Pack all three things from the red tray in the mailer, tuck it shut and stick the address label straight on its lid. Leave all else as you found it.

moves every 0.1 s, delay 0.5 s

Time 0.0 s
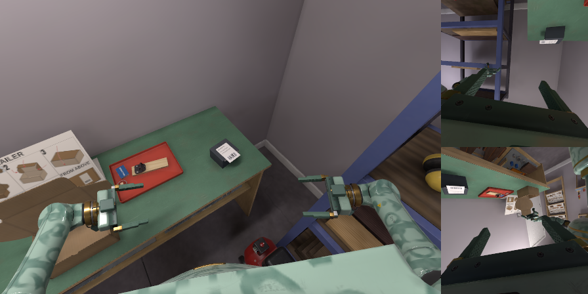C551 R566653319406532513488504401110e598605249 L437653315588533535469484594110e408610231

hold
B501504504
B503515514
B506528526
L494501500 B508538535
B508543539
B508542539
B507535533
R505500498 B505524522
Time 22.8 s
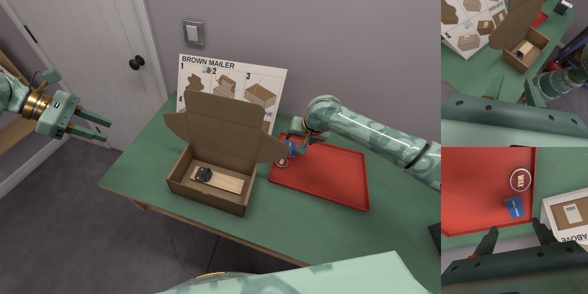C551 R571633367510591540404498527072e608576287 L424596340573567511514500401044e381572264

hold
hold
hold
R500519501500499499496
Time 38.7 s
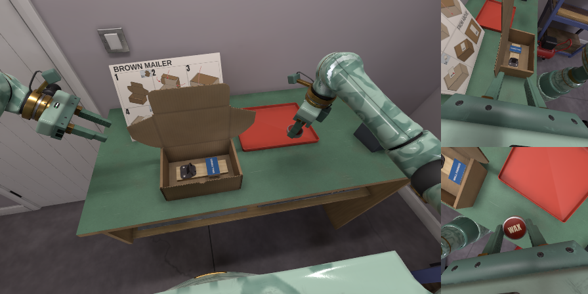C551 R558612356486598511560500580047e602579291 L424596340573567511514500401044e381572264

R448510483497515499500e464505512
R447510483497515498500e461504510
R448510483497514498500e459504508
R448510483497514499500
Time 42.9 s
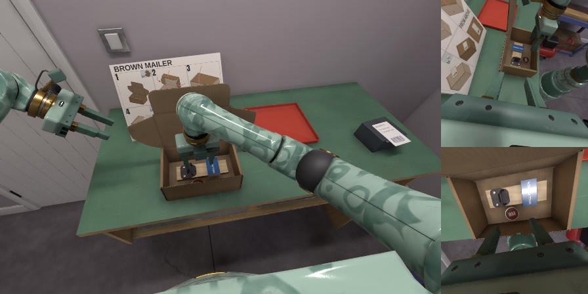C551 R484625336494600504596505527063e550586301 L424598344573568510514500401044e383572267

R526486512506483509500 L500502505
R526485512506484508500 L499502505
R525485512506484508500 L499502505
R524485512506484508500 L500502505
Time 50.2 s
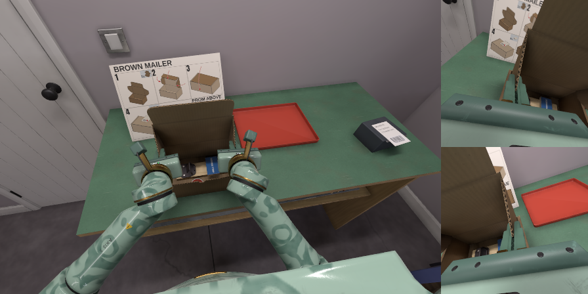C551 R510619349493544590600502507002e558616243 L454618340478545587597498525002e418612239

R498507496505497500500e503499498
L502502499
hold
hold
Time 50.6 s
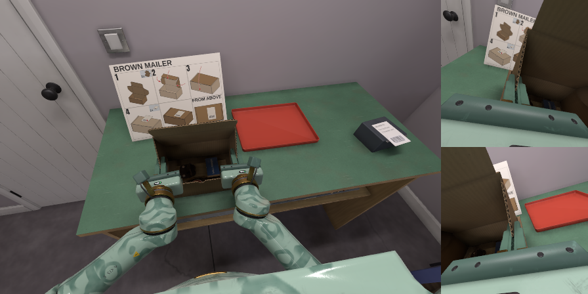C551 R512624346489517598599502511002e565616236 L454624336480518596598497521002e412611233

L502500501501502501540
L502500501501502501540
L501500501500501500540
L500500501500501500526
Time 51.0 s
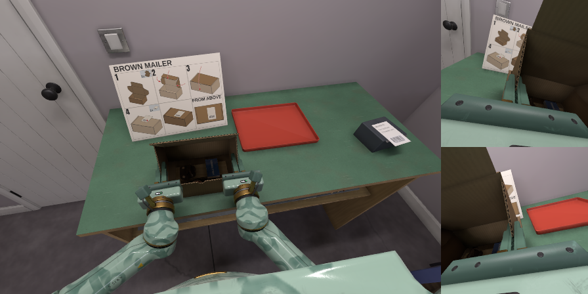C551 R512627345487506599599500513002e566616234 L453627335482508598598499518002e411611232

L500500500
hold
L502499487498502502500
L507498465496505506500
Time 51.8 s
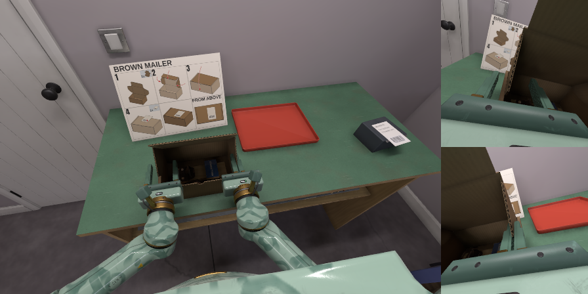C551 R511627345485507599599500515002e566616235 L454627335484507598599499517064e411611232

L480481501492512513500e456467511
L481480502492513512500e458463514
L483481503492513512500e463461513
L485480504492513512500e468460513
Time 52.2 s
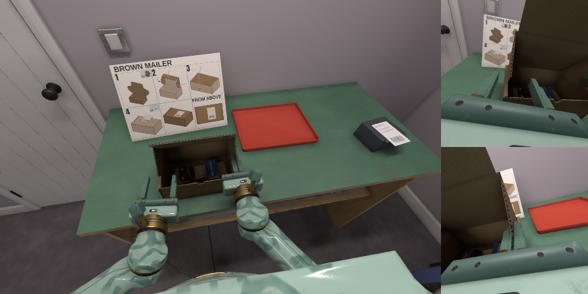C551 R511627345485507599599500515002e566616235 L455624321494514599599511504064e401607224

L489480506492512512500e474462515
L492480507492512512500
L495479510492513513500
L498478512492513513500
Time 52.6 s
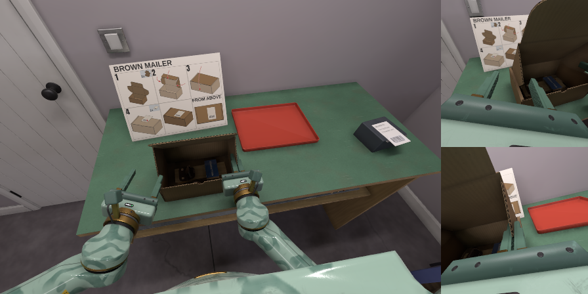C551 R511627345485508599599501515002e566616235 L448618320507524597595527487064e383593228

L501478513492512512500
L503478514491512512500
L504478515491513512500
L505478515492513512500
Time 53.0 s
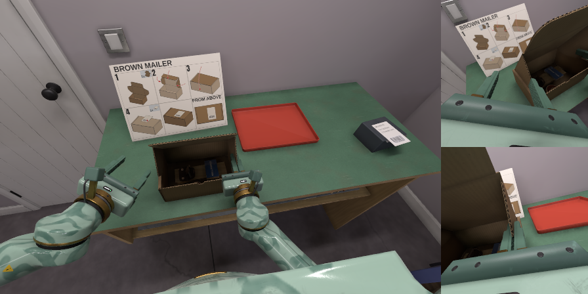C551 R511628345485508599599501515002e566616235 L443608323521539590583542463064e372577234

L506478515492513512500
L508479515491513512500
L515481514491512512500
L525483513492512512500
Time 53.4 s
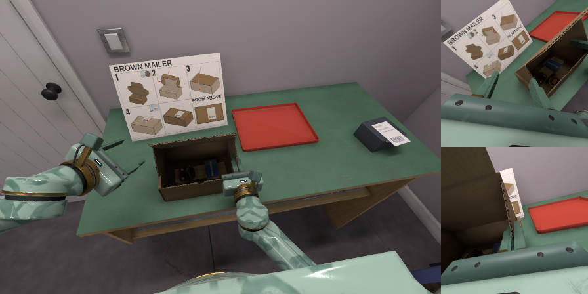C551 R511627345485508599599500515002e566616235 L443599328528554580565550443064e368565244

L537488512493511511500
L547495509494509509500
L552501505495507507500
L553506501496505506500
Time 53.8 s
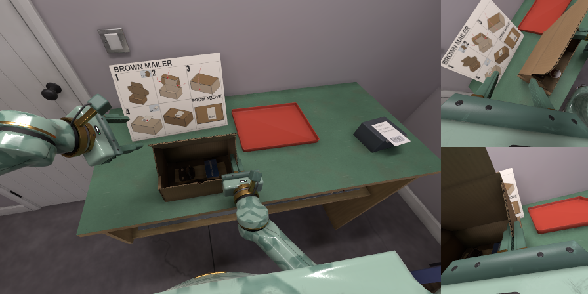C551 R511628345485508599599500515002e566616235 L445590334531566569546553429064e370557256

L542517492496504504500
L523531480495502501500
L508538478491500498500
L501538487486500497500
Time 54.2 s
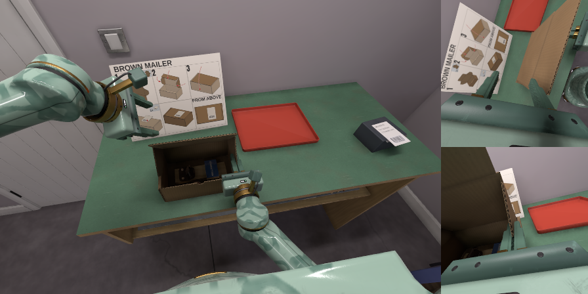C551 R511627345485508599599500515002e566616235 L460584340529579554522549416064e382552275

L500537498482500497500
L499534505480500497500
L498530510480500497500
L496527515481500497500
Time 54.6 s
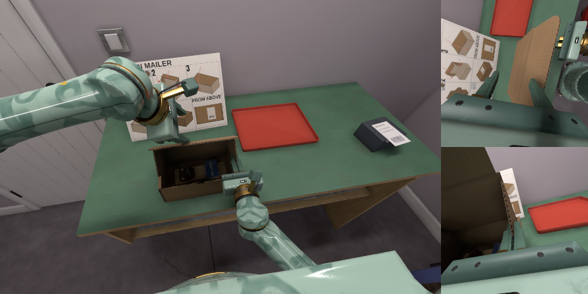C551 R511628345485507599599501515002e566616235 L477592336527584546514544411064e395553286

L496520514486500497500
L497511508494499499500
L497504503499499500500
hold
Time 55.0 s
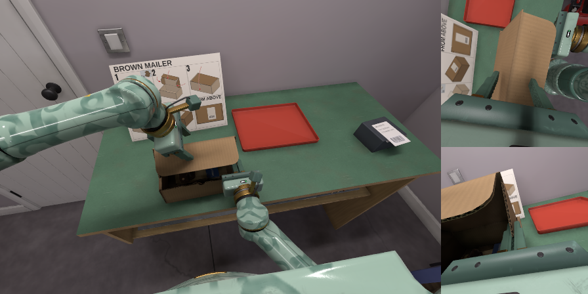C551 R511628345484507599599501516002e567616235 L478606335531592525515521403064e398559287

hold
hold
R500500499501499500540
R500500499501499500540
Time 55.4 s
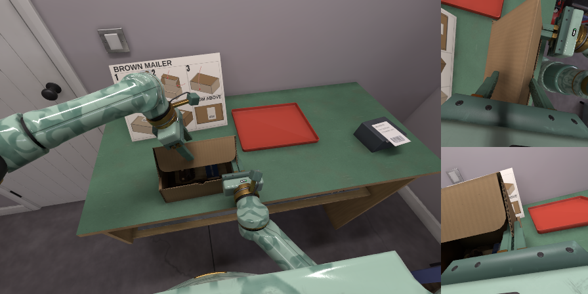C551 R511628345485508599599501515002e566616235 L477614339534594505515500401065e404561290

R500499500500500501524
hold
R501500497
R504499477
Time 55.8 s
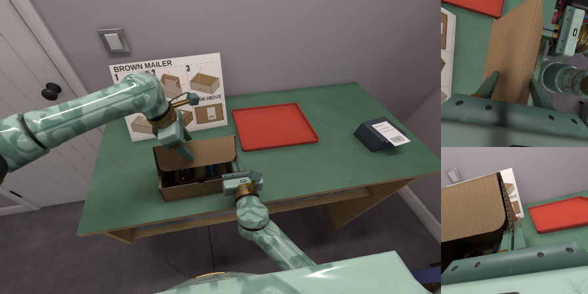C551 R511628345485508599599501515002e566616235 L477614339534594504515499401064e404561290

R508496459 L499502500502500501500
R515493461495500499500 L499506496508500502500
R522491475489501498500e519492475 L500511492514500502500
R526489490485501496500e524494493 L500515491517500502500
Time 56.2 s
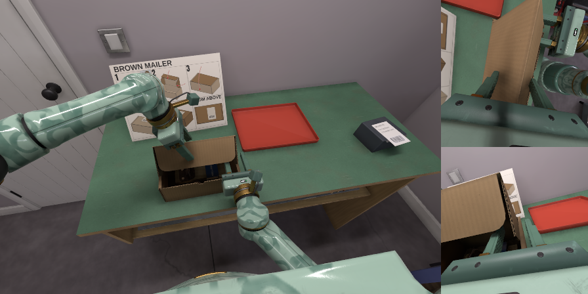C551 R511627345485507599599502515044e566616235 L477614339534594505515499401064e404561290

R529490499483499495500 L501516491517500503500
R535492504485497492500 L501517491516500503500
R543493505488495489500 L501517492516500503500
R547495507494493486500 L501517493516500503500
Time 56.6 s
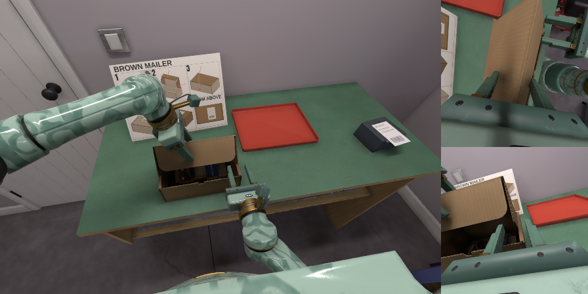C551 R515626332485511598599501515044e571613223 L477615339533594509515504401064e403562289

R544497507500492485500 L501516494515500502500
R528499505502495490500 L500511496510500501500
hold
L499501499
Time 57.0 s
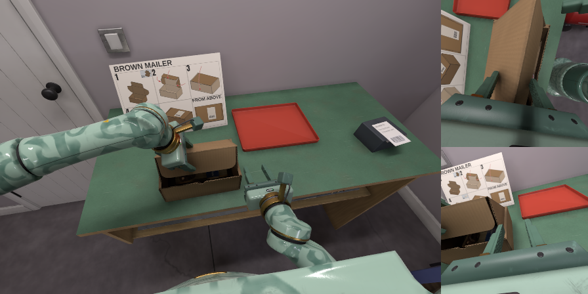C551 R528622329485533593599497517044e584610224 L478621335529590532514529405065e398568284

hold
R503500500500500499500e506496503 L499501499498500500503
R520500503501496494500 L500502497492499498500
R538499506503493487500 L501504495486498497500
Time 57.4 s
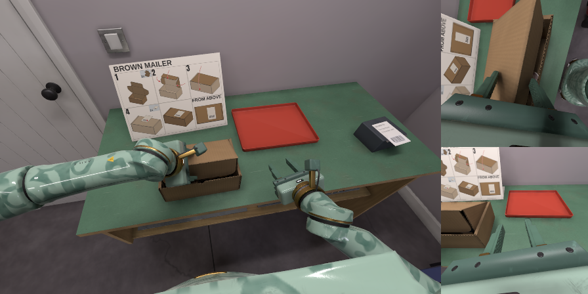C551 R544621332483540590595481526044e604600229 L478626333526583549513547413065e397575278

R547500508503491484500 L501505494483498497500
R547500508503490484500 L501507493481499497500
R547499508503490484500 L500508493480500496500
R547499507503491484500 L500508495481500496500
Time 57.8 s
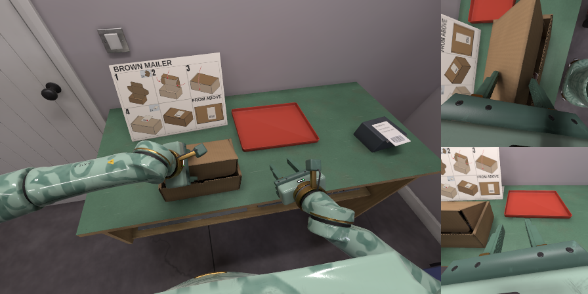C551 R545621332484540590594479526044e605600230 L478627332526583549513548413067e397575278

R546500507504491485500e519462503 L500508496481500497500
R546500508504491484500e514468500 L500507497482500497500
R547500508503491484500 L500507499488499498500
R547499508503491484500 L500508499495500499500
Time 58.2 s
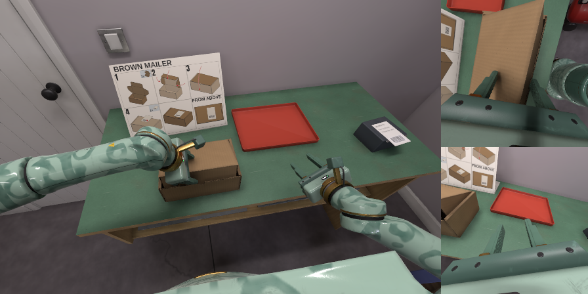C551 R564621335481540589584459536044e622582233 L479629330529591530517526405068e398572281

R548499508504491484500 L500505499498500500500
R547499508504491484500 L500500499
R548500508504491484500 L498484499
R548500508504491484500 L493466498501500501500
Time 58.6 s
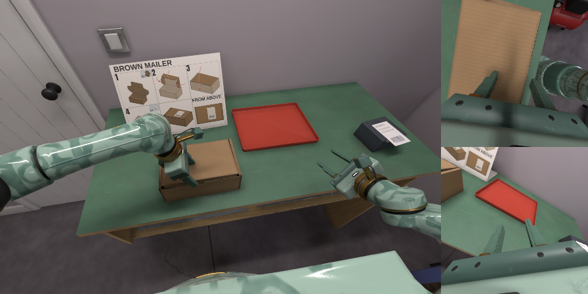C551 R584620338478541589566439545044e631565234 L479632328534594504517498401068e402571284

R547499507504491485500 L479464495505500502500
R547499507504491485500 L465475492507500503500
R547498508504491484500 L456485491508500503500
R547499508503491484500 L453489491509500503500
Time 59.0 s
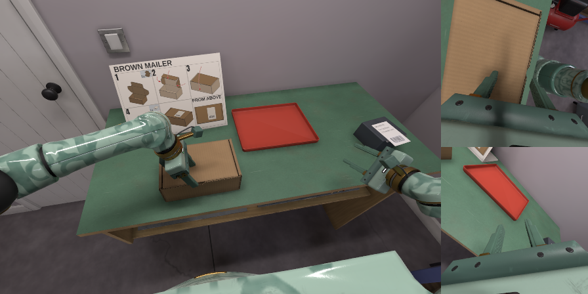C551 R605620341475542587542424549044e632562231 L479633328535594499517493402068e403571285

R548498509503491484500 L453491490510500503500
R545499508503491485500 L453491489510500504500
R528499504502495490500 L452491489509499504500
R510499501501499496500 L453491490509499504500
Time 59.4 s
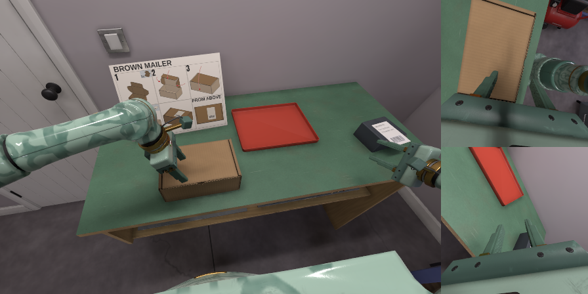C551 R625620344473544586516414549044e630568231 L471621326533594505517499402068e393564282

L453491489510500504500
L456491490509500503500
L473494494505500502500
L491498498
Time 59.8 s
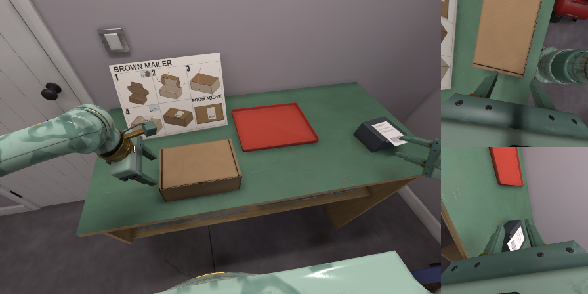C551 R646620347472547584489412545044e630570240 L450616322528594519517515403068e378560268

hold
hold
hold
L499500499 B501493500
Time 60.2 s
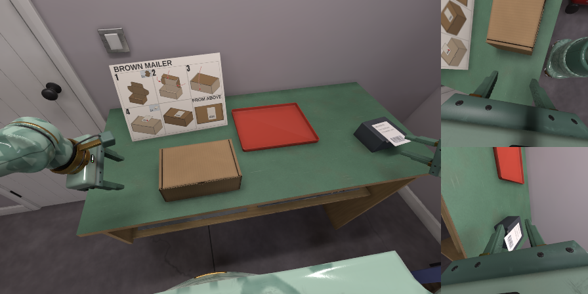C551 R648619347473547584485412545044e630570241 L431612318523592532517529406068e367554250

B504481500
B507469500
B508461500
B508459501
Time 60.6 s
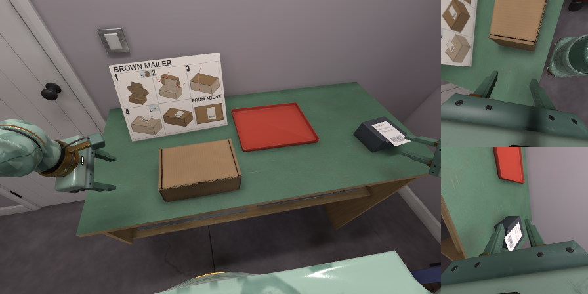C551 R648620347473547584486412545044e629570241 L428612318522592534516530406068e366554248

B508462501
B506470500
B503482500
hold
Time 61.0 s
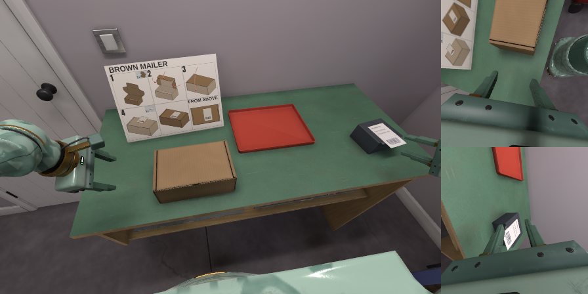C551 R649619348473547584485412545044e633570243 L428612318523591534517530406068e369554249

hold
hold
hold
hold
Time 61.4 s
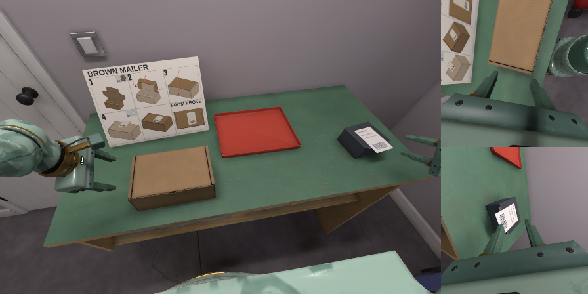C551 R648620347473547584486412545044e629570241 L428612317522592533517530406068e365554247

hold
R499499499
hold
hold
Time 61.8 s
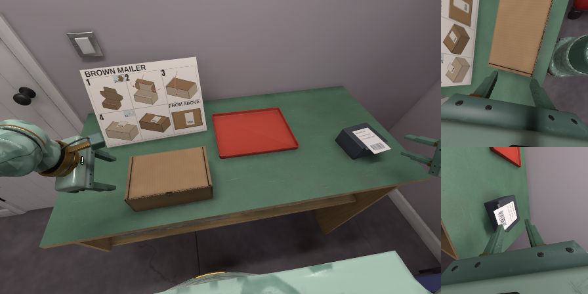C551 R648619348473547584485412545044e630570242 L428612318522592534517530406068e366554248

hold
R504518505500501500500
R507535511
R505537517
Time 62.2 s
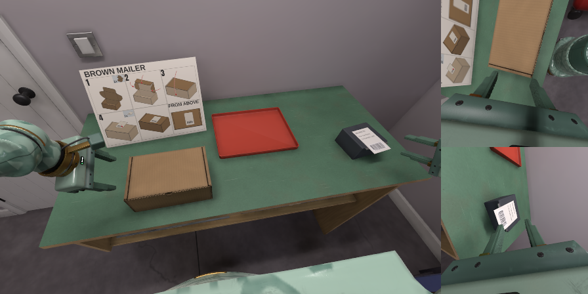C551 R648620347473547584486412545044e629570241 L428612318522592533517530406068e366554248

R501529519500501500500
R497521520
R495513519
R496506512
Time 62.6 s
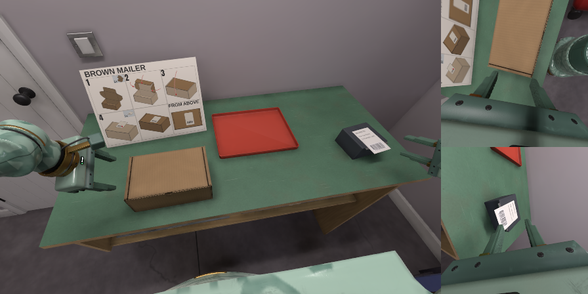C551 R649622348473547584486412545044e629572243 L428612318522592534517530406068e366554248

R499502504
R500501500
hold
R500500500500500500460 L500500500500500500460
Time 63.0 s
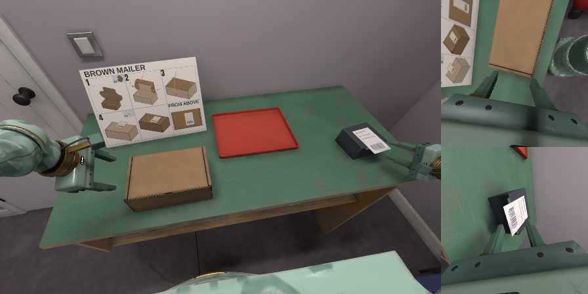C551 R649635355473547584487412545044e621580258 L428612317522592533517530406068e366554247

R499502500500500500460 L500500500500500500460
R498504500500501500465 L500500500500500500460
L500500500500500500480
R498503504
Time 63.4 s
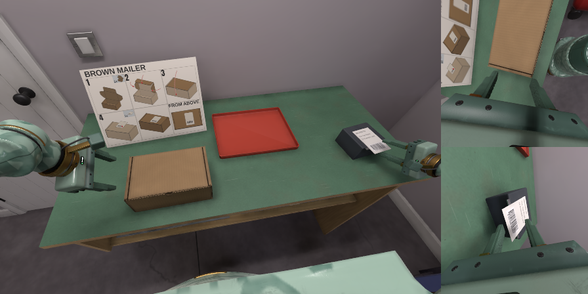C551 R648638359474547584486412545044e620581263 L428612318522592533517530406068e366554248

R497491508
R495476511
R496461509 L500499500
R496452505
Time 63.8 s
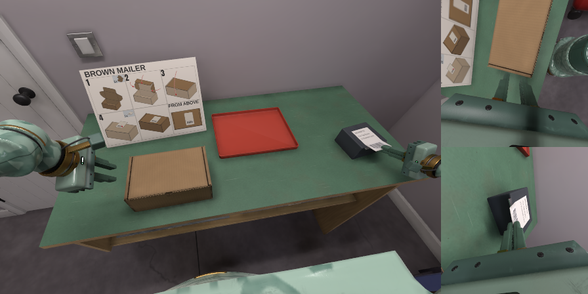C551 R648638359474546585487411544001e620581263 L428612318522592534517530406023e366554248

R488452502
R476459501
R460476501500500500500e511481481 L502500503499500500500
R450491501e507486488 L503501506498500499500
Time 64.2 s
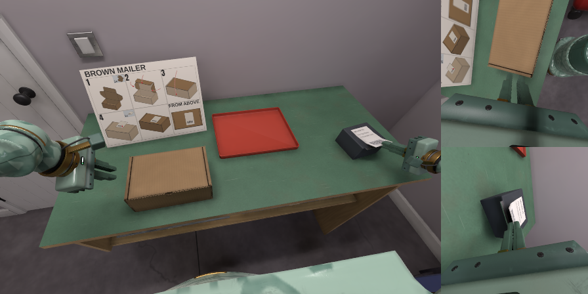C551 R647635361475547585487411545000e622579260 L428612318522592533517530406012e366554248

R446498502501501500500 L503501507498500499500
R448501502 L502501507498500499500
R459500500 L502501505
R471499500500500501500 L502500504499500500500
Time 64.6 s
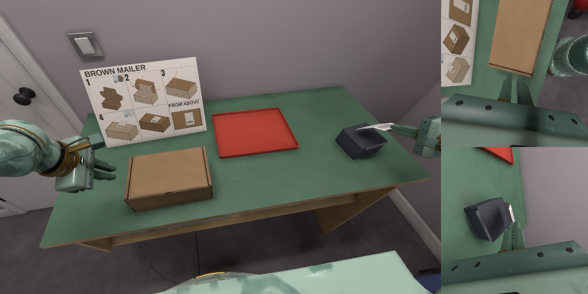C551 R644615363475547585487412545000e630567252 L428612318522592534517530406012e366554248

R477500500 L502500503
R478500500 L501500502499500499500
R478499500501501500500 L501500502
R474499500 L501500503499500499500
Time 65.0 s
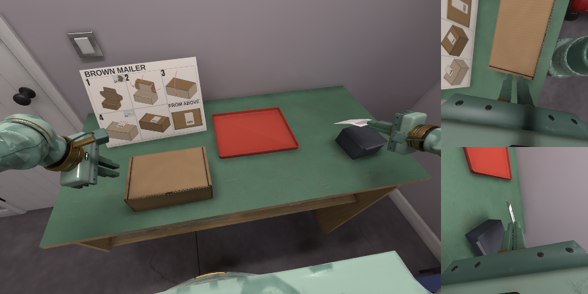C551 R620611364476546585487411544000e633558250 L429613320524592531517527405012e367554251

R468501500 L502501504
R463501500 L502501505498500500500
R456500500500501500500 L503501506498500499500
R449500499 L503501506498500499500
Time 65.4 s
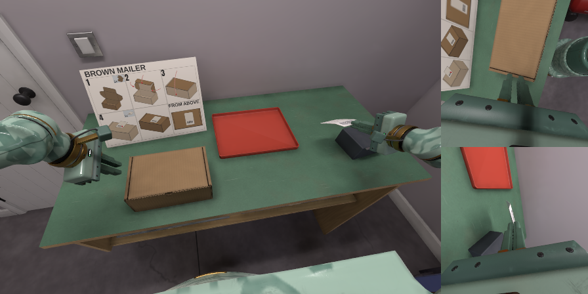C551 R610611365476546585488411544000e634549256 L430613322524593530517526405012e368555253

R445500498500501501500 L503501507498501499500
R446500497501501501500 L503501507498501499500
R446500496501501500500 L503500507498500499500
R446500494500501500500 L503500507498500499500
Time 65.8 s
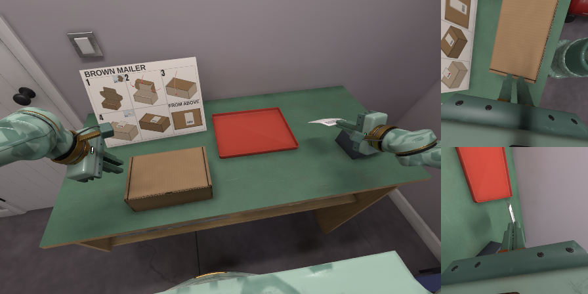C551 R595611365477545586488411544000e633550260 L431613324525593527517524404012e369555255

R446500492 L503501506498500499500
R447500491501501500500 L503501506498500499500
R448500490 L503501506498500499500
R447499489501501501500 L503501507498500499500
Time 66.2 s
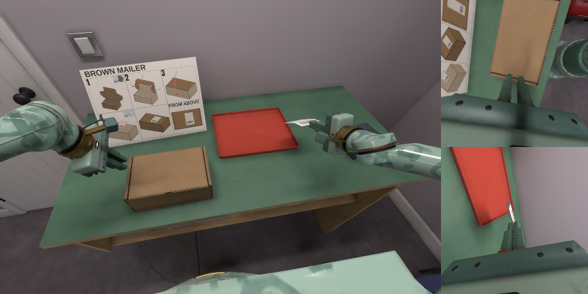C551 R573611365478545587489411544000e629559266 L432614326527593524517520403012e371556258

R448499487501502501500 L504501507498500499500
R448500486 L503501507498500499500
R448500484 L503501506498500499500
R449500483501501500500 L503501507498500499500
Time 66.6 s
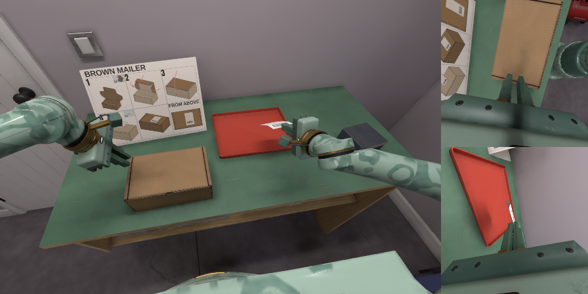C551 R552612362479545587489411544000e620573274 L434614329528594521517517403012e373557262

R449500482e452526504 L504500507498500499500
R449500481500501500500e451522502 L504500507498500499500
R450499481500501500500e449520499 L503501507
R450500480501501500500e449517495 L503501506498500499500
